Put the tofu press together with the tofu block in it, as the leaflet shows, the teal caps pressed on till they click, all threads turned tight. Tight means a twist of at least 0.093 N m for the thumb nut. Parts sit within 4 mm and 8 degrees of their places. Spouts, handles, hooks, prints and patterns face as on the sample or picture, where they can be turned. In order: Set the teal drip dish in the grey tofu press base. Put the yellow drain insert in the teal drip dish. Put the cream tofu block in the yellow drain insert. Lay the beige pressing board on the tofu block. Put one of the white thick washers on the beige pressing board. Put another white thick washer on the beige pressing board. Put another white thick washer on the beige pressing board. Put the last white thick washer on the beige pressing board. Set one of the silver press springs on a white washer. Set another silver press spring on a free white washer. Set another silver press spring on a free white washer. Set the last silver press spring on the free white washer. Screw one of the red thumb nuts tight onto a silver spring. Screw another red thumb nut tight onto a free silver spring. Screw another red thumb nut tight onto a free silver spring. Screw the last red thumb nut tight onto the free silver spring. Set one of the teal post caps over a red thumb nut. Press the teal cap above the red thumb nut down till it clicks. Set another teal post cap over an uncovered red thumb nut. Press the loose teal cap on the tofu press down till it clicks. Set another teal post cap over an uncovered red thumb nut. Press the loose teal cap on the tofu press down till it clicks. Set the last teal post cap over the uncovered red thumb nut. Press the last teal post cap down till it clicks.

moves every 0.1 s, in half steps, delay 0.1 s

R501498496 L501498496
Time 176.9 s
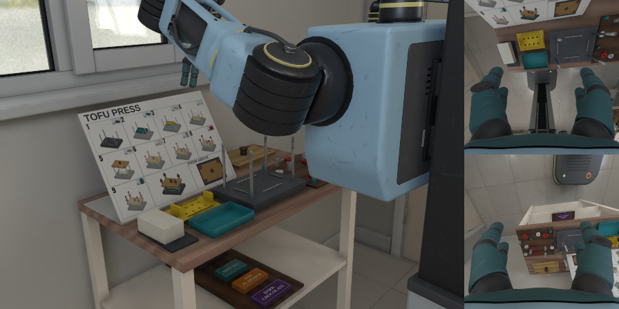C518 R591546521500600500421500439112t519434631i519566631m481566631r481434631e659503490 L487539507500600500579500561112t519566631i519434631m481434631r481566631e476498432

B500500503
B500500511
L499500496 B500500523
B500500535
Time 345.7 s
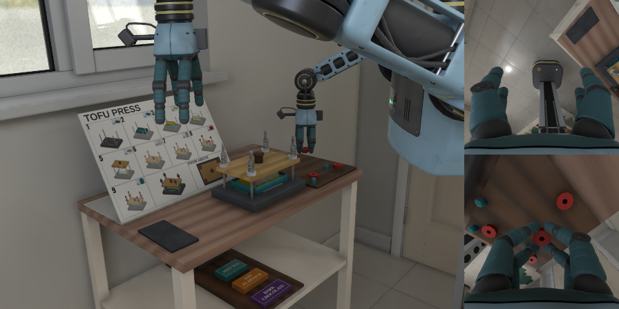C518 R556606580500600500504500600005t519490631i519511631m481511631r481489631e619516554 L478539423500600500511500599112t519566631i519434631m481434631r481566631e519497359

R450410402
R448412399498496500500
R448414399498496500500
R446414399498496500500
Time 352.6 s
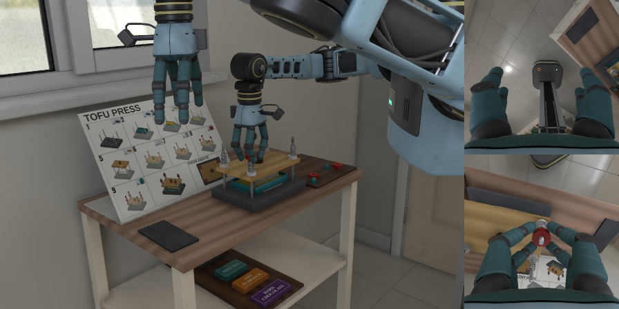C518 R510588508500600500446500416018t519483631i519517631m481516631r481483631e570540555 L478539423500600500511500599112t519566631i519434631m481434631r481566631e519497359

R500498498500492500500
R500498498500456500500
R500498498500412500500e498490502
R502498498500378500500
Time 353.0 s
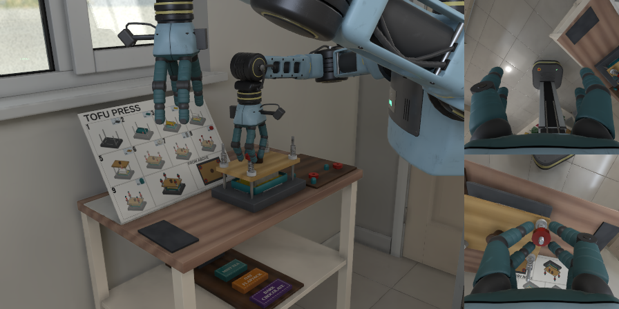C518 R509588508500600500457500410021t519481631i519519631m481519631r481481631e570540555 L478539423500600500511500599112t519566631i519434631m481434631r481566631e519497359

R502498498500362500500
R502498498500356500500
R502500498500354500500
R502500498500354500500
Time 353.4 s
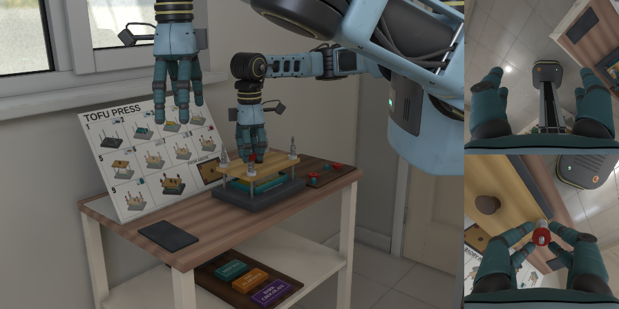C518 R509588508500600500530500405021t519481631i519519631m481519631r481481631e570538555 L478539423500600500511500599112t519566631i519434631m481434631r481566631e519496359

R502500498500354500500
R502498498500354500500
R502498498500354500500
R502498498500354500500
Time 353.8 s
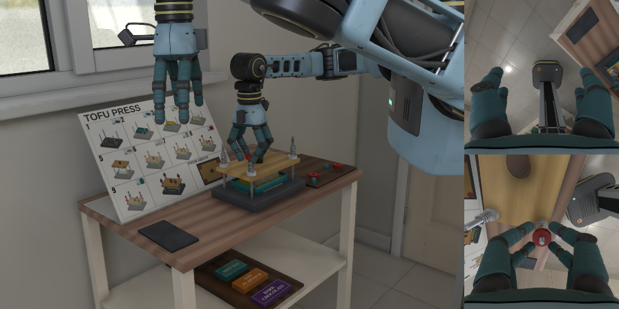C518 R509588508500600500590500457021t519481631i519519631m481519631r481481631e570538555 L478539423500600500511500599112t519566631i519434631m481434631r481566631e519497359

R502498498500354502500
R502498498500354502500
R502498498500354502500
R502498498500354500500
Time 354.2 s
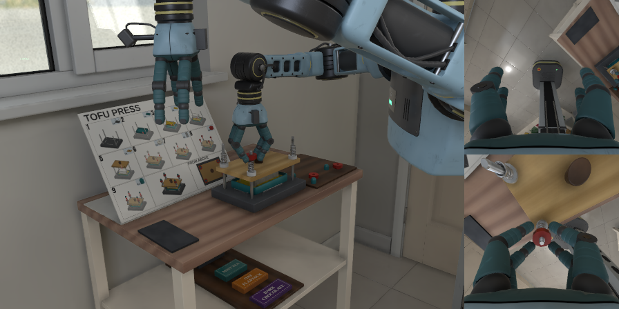C518 R510588508500600500593500536021t519481631i519519631m481519631r481481631e570538555 L478539423500600500511500599112t519566631i519434631m481434631r481566631e519496359

R502498498500354500500e496494499
R500500498500354500500
R500500498500354502500
R502500498500354502500
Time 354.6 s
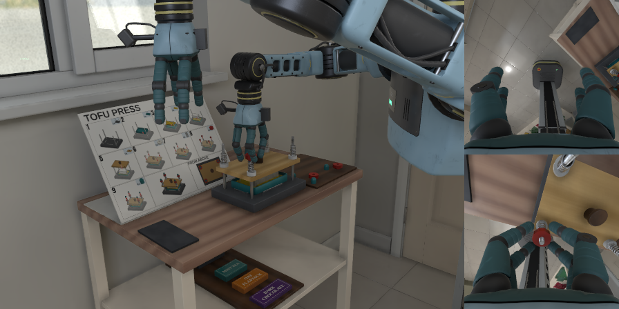C518 R510588508500600500538500592021t519481631i519519631m481519631r481481631e570538555 L478539423500600500511500599112t519566631i519434631m481434631r481566631e519496359

R502498498500354502500
R502498498502354500500
R502498498502354500500
R502498498500354500500
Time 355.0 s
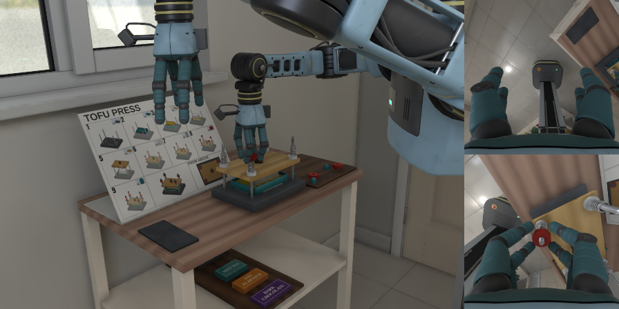C518 R510588508500600500459500591021t519481631i519519631m481519631r481481631e570537555 L478539423500600500511500599112t519566631i519434631m481434631r481566631e519496359

R502498498500354500500
R502498500500354500500
R502498500500354500500e496492499
R502500498500354500500
